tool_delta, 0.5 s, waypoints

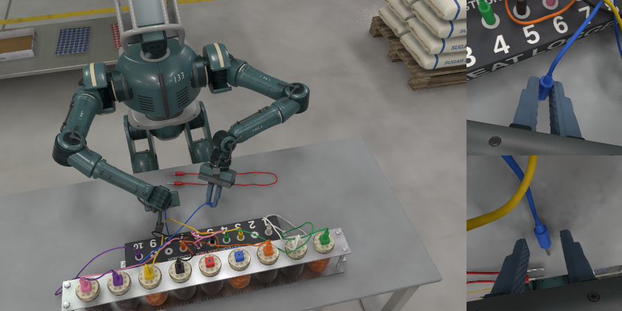R -248 1205 812, -11 87 49, -98 0 -22, 36. L -77 1136 772, -21 83 -52, -93 0 37, 13. Base. Camera 2050, 0 76 65, 100 1 0

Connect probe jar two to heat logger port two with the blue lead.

R506500510500500500500 L500500500500500500487 B500500500
